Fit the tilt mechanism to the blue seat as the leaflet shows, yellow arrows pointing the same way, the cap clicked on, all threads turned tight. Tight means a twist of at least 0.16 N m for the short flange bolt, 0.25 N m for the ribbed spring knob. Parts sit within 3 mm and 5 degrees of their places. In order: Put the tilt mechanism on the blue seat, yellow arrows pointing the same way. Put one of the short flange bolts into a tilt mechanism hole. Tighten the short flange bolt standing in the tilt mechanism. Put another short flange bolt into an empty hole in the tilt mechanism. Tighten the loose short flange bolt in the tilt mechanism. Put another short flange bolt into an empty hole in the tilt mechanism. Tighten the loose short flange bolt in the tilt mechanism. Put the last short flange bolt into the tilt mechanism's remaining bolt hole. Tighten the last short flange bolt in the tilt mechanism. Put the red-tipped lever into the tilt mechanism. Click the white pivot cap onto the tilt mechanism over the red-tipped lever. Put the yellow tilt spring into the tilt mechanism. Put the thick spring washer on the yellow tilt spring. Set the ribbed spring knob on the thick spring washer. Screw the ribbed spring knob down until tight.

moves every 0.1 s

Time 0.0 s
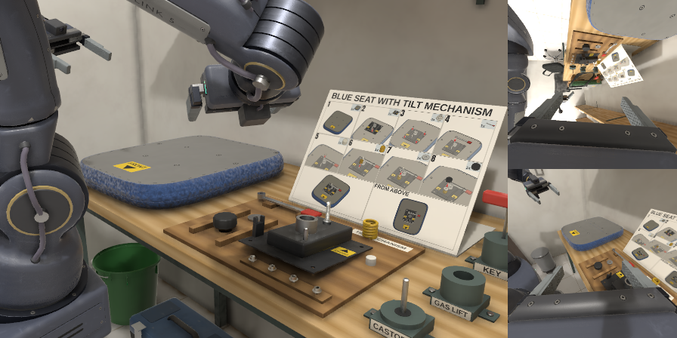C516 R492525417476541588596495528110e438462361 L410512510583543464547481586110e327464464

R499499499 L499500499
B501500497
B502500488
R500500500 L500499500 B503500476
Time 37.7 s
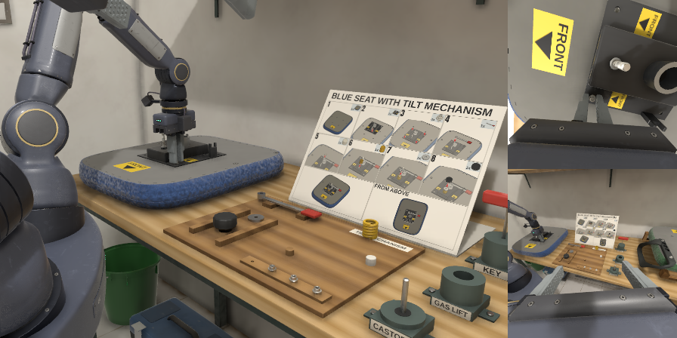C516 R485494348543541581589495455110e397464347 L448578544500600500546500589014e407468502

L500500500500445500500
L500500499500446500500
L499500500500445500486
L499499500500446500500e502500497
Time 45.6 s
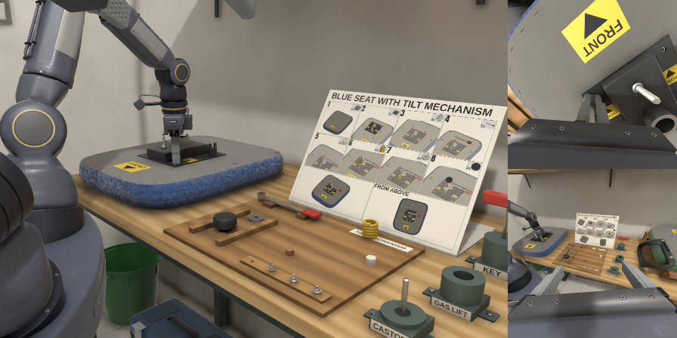C516 R485494348543541581589495455110e397464347 L448578544500600500501500600007e409468501

L499500500500555500500
L499500500500555500500
L499500500500554500500
L499500500500554500500
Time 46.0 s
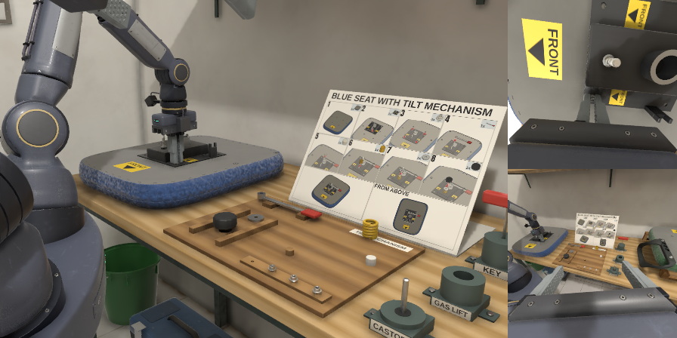C516 R485494348543541581589495455110e397464347 L448578544500600500574500567007e407468502

L499499500500554500500
L499499500500554500500
L500500500500555500500
L500500500500554500500
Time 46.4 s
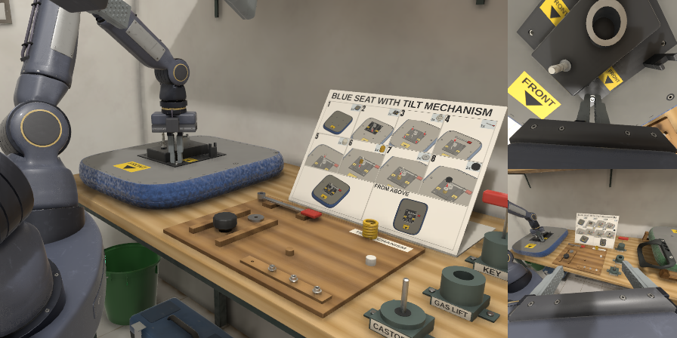C516 R485494348543541581589495455110e397464347 L448578544500600500600500493007e405469504

L500500500500555500500
L500500500500554500500
L500499500500554500500
L500499500500555500500
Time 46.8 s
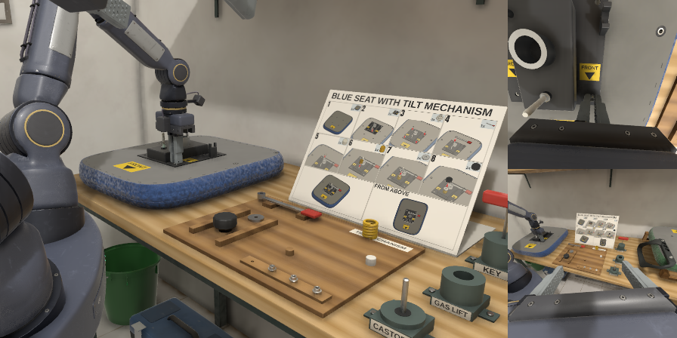C516 R485494348543541581589495455110e397464347 L448578544500600500570500429007e403469505

L500500500500554499500
L500500500500554499500e493502505
L500500500500555500500
L500500500500554500500
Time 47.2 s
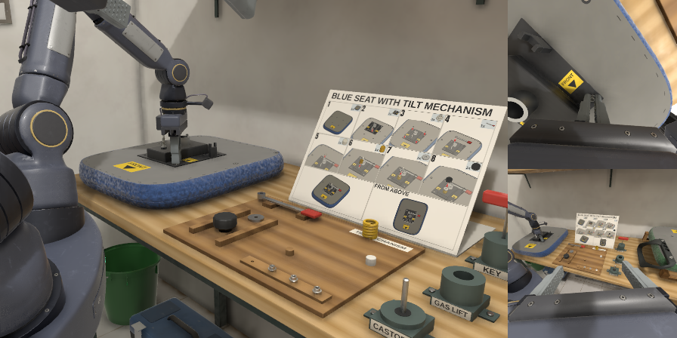C516 R485494348543541581589495455110e397464347 L448578544500600500497500400007e401470507

L500499500500554499500
L500499499500555499500
L500500499500554500500
L500500499500554500500
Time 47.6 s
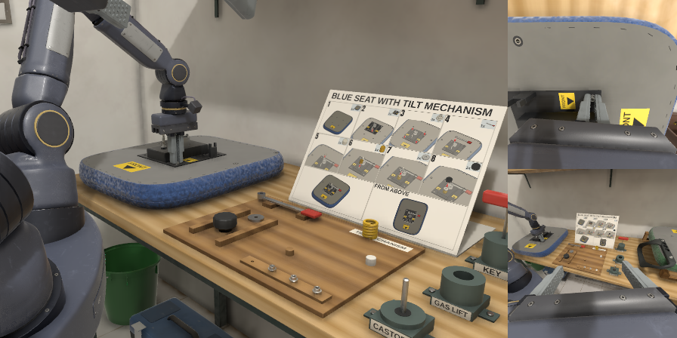C516 R485494348543541581589495455110e397464347 L448578544500600500418500442007e400470508

L500500499500554499500
L500500499500555499500
L500499499500551500510
L500499499500532500507
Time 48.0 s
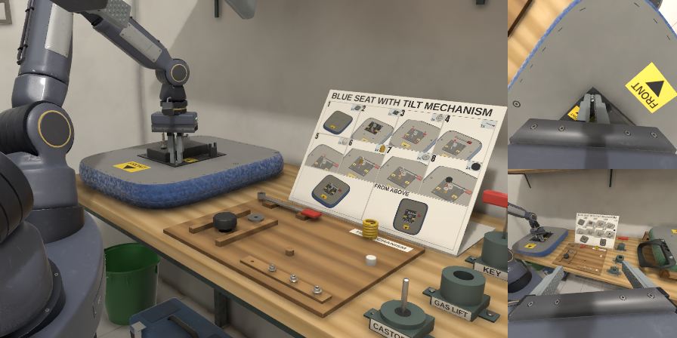C516 R485494348543541581589495455110e397464347 L448578544500600500400500508007e398471509

L500499499500512500500
hold
hold
L499500500
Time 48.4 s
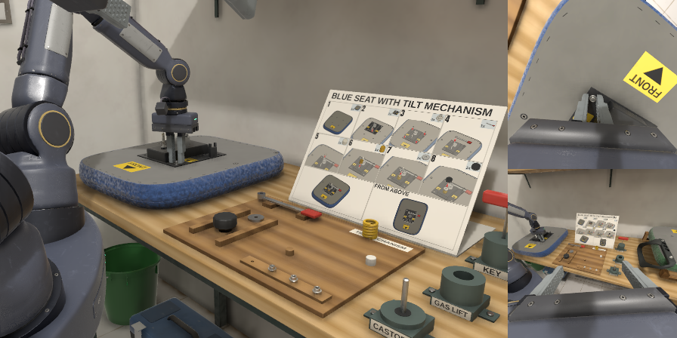C516 R485494348543541581589495455110e397464347 L448578544500600500404500527014e398471509

hold
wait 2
L499499500500477500500
L499499500500453500500
L500499500500445500500
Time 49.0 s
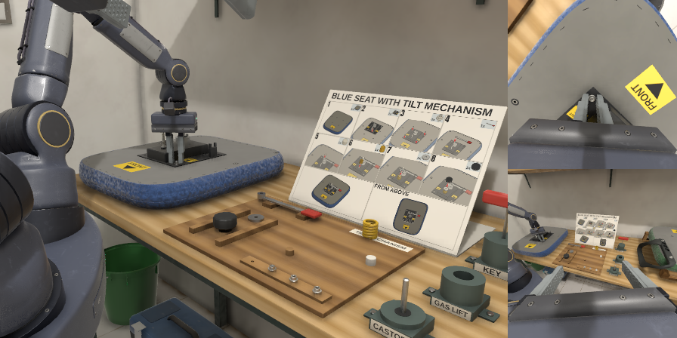C516 R485494348543541581589495455110e397464347 L448578544500600500400500494014e399471508

L500499500500444500500
L500500500500445500500
L500500499500444500500
L500500499500445500500
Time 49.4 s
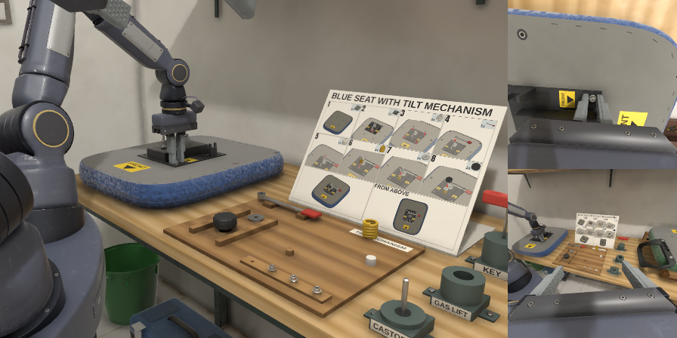C516 R485494348543541581589495455110e397464347 L448578544500600500430500428014e401470507

L499499499500445500500
L499499500500445500500
L499499500500444500500
L500500500500444500500
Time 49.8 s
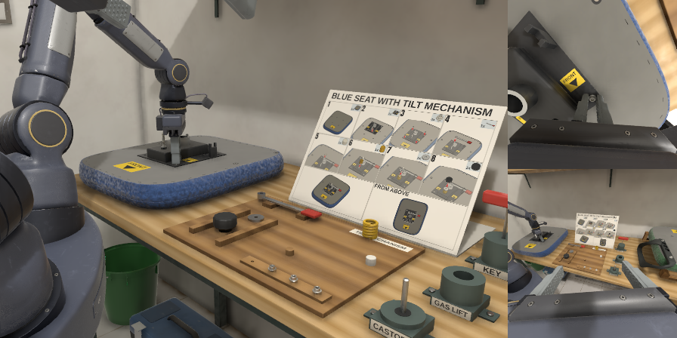C516 R485494348543541581589495455110e397464347 L448578544500600500517500401014e402469506

L500500499500444500500
L500499499500445500500
L500499500500444500500
L500499500500443500500
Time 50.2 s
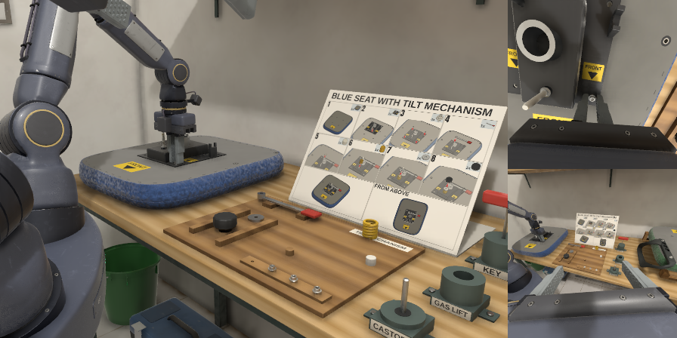C516 R485494348543541581589495455110e397464347 L448578544500600500584500446014e404469504

L499500500500444500500e502500500
L499500500500445500500
L499500500500444500486
L500499499500443500500
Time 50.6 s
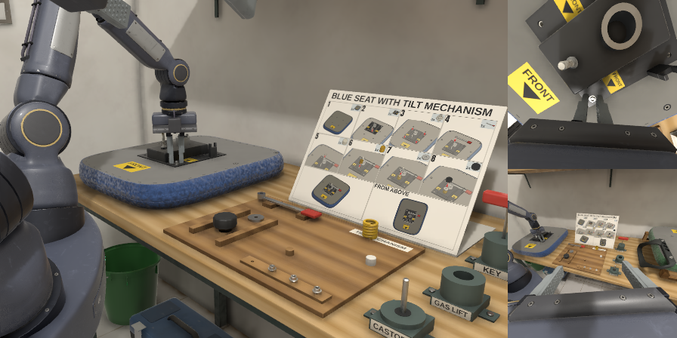C516 R485494348543541581589495455110e397464347 L448579544500600500599500517014e405468504

L500499499500449500500
L499499500500468500500
L499499500500492500500
L499499500500521500500
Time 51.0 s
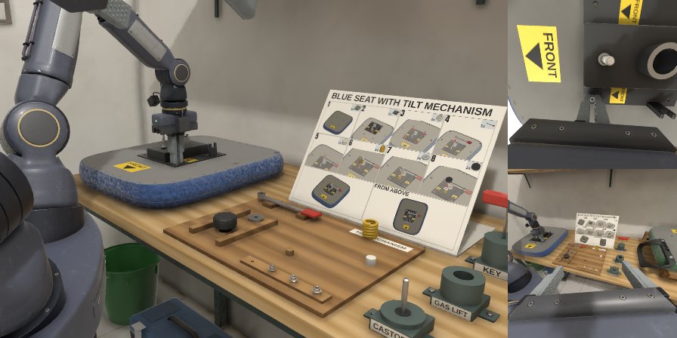C516 R485494348543541581589495455110e397464347 L448578544500600500573500568007e407468503

L499499500500544500500
L499500500500554500500
L499500500500556500500
L500500500500555500500
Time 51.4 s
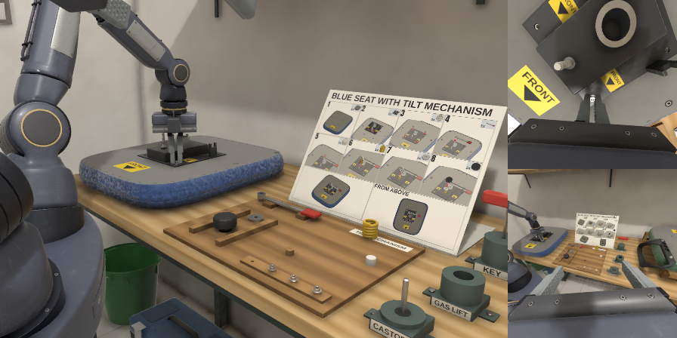C516 R485494348543541581589495455110e397464347 L448578544500600500599500512007e405468504

L500500500500555500500
L500500500500556500500
L500500500500556500500
L500500500500556500500
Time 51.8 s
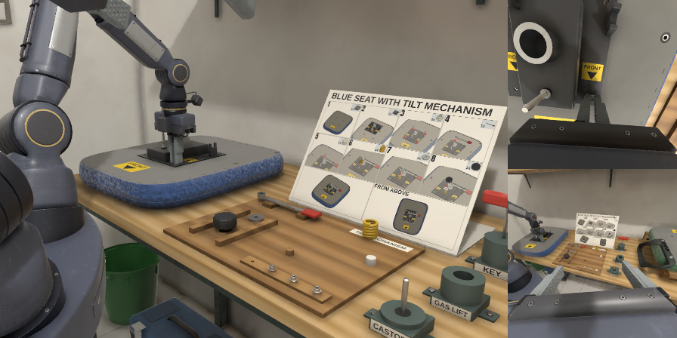C516 R485494348543541581589495455110e397464347 L448578544500600500568500427007e403469505

L500500500500556500500
L500500500500556500500
L500500500500557500500
L500500500500556500500
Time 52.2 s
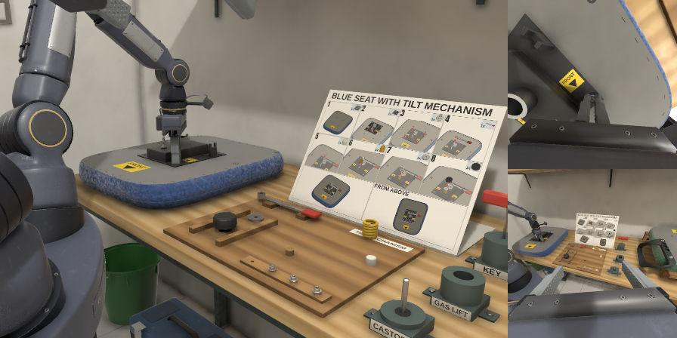C516 R485494348543541581589495455110e397464347 L448578544500600500491500400007e402470506

L500500499500555500500
L500500499500556500500
L500500499500556500500
L500500499499555500500
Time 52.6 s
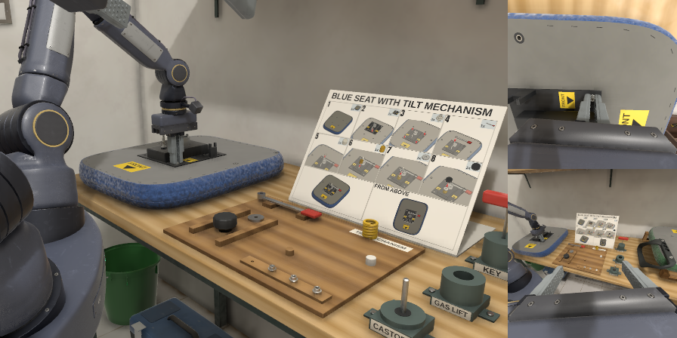C516 R485494348543541581589495455110e397464347 L448579544500600500420500439007e400470507

L500500499499556500500
L500500499500556500500
L500499499500551499510
L500499499500532499507
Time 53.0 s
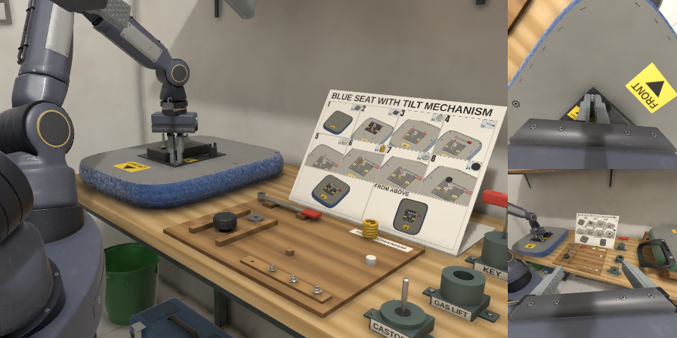C516 R485494348543541581589495455110e397464347 L448579544500600500401500516007e399471509

L500499499500513500500
hold
hold
hold
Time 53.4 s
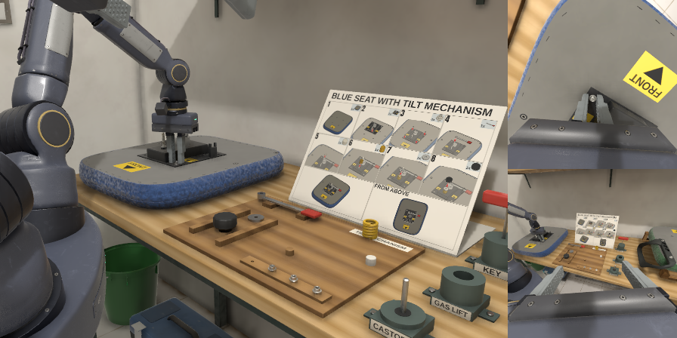C516 R485494348543541581589495455110e397464347 L448578544500600500404500528014e399471509

L499500500
hold
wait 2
L500499500500476500500
L500499500500453500500
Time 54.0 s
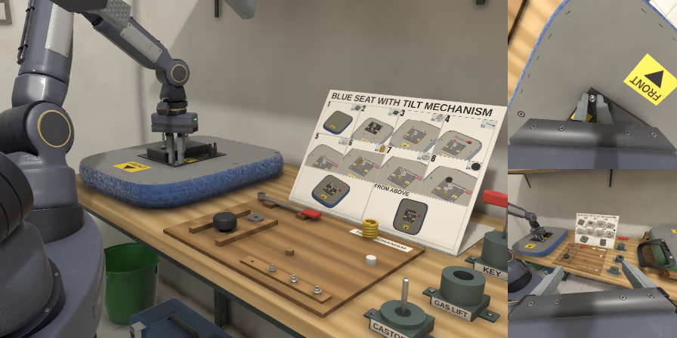C516 R485494348543541581589495455110e397464347 L448579544500600500401500513014e399471509

L500499500500445500500e500500499
L499500500500445500500
L499500500500444500500
L500499499500444500500
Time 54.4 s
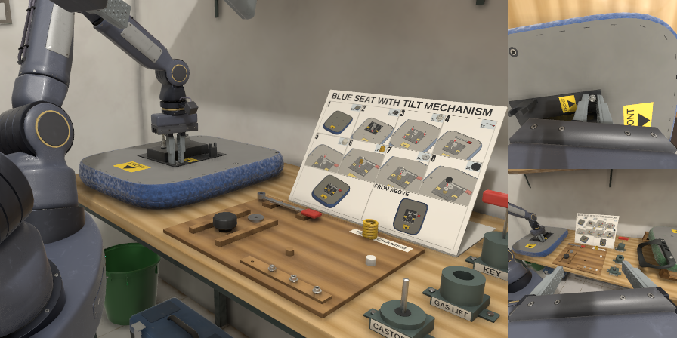C516 R485494348543541581589495455110e397464347 L448579544500600500423500436014e400471508

L499499499500445500500
L499500499500445500500
L499500500500443500500
L500499500500444500500
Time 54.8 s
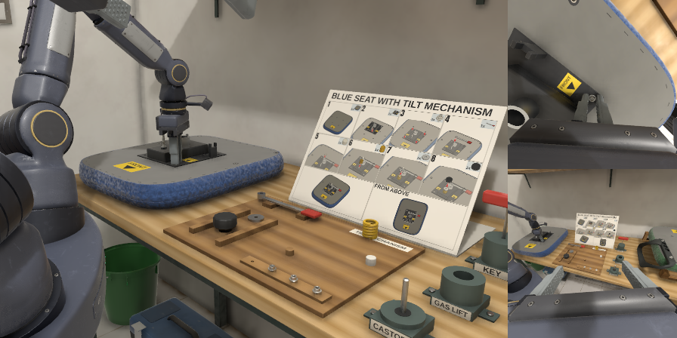C516 R485494348543541581589495455110e397464347 L448579544500600500496500400014e401470506

L500499500500445500500
L500500500500445500500
L499500500500443500500
L500499499500443500500
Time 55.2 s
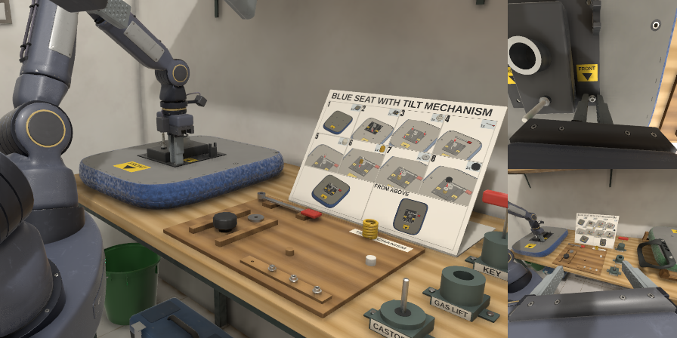C516 R485494348543541581589495455110e397464347 L448579544500600500572500431014e403469505

L500499499500445500500
L500500500500445500500
L499500500500444500500
L499499500500443500486
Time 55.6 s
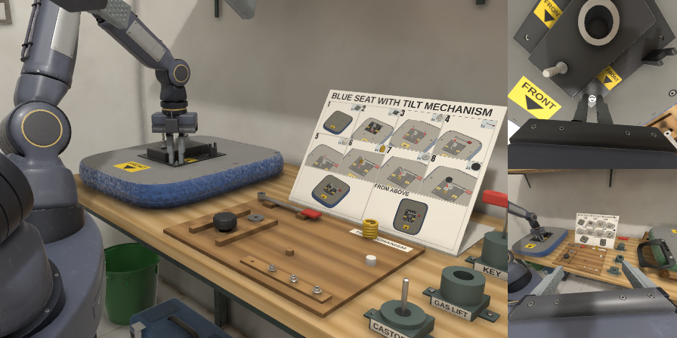C516 R485494348543541581589495455110e397464347 L448579544500600500600500496014e405469504

L499499499500445500500
L500499499500448500500
L500500500500468500500
L499500500500492499500
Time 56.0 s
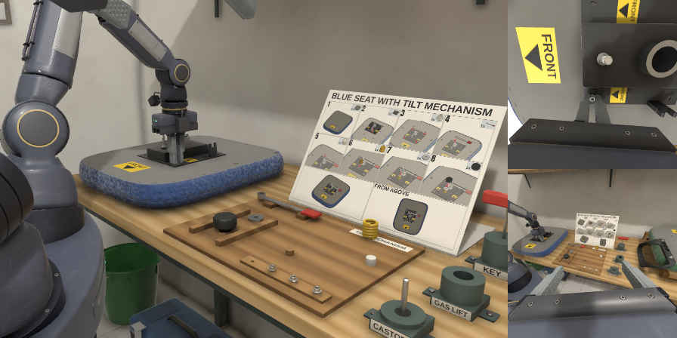C516 R485494348543541581589495455110e397464347 L448578544500600500574500567009e407468502

L499500500500522499500
L499500500500545500500
L499500500500555500500
L499500500500555500500
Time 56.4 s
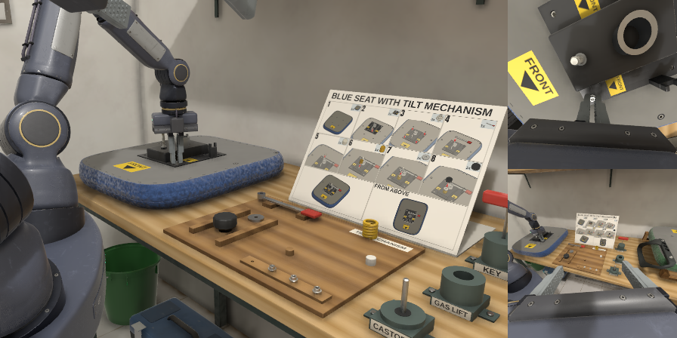C516 R485494348543541581589495455110e397464347 L448578544500600500597500523007e406468503

L500500500500556500500
L500500500500556500500
L500500500500555500500
L500500500500556500500
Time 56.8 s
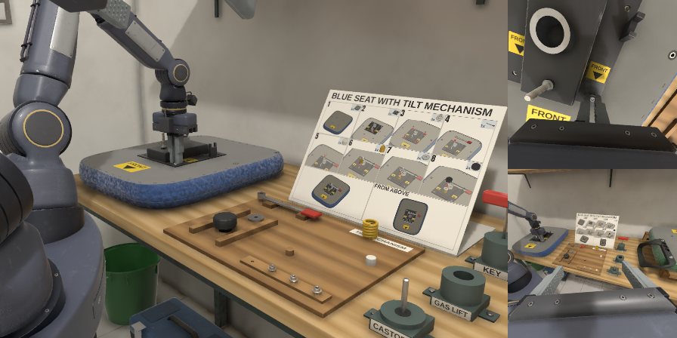C516 R485494348543541581589495455110e397464347 L448579544500600500582500443007e404469505

L500500500500556499500
L500500500500557499500
L500500500500556500500
L500500500500555500500
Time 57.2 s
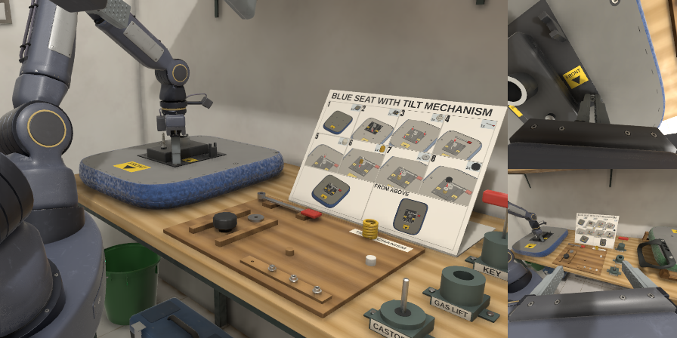C516 R485494348543541581589495455110e397464347 L448579544500600500513500401007e402470506

L500500500500556500500
L500500500500557499500e493502505
L500500499500556499500
L500500499500556500500
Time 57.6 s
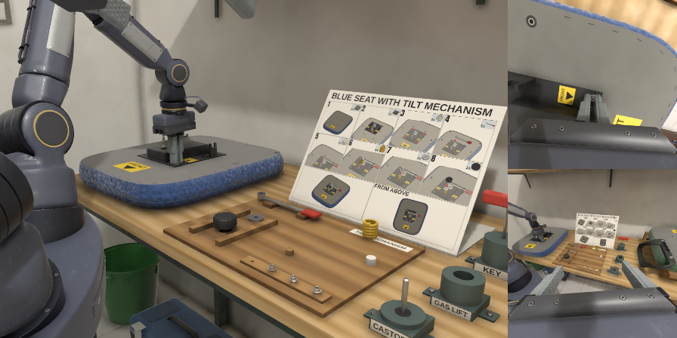C516 R485494348543541581589495455110e397464347 L448579544500600500435500424007e400470508

L500500499500557500500
L500500499500556500500
L500500499500556500500
L500500499500552500510
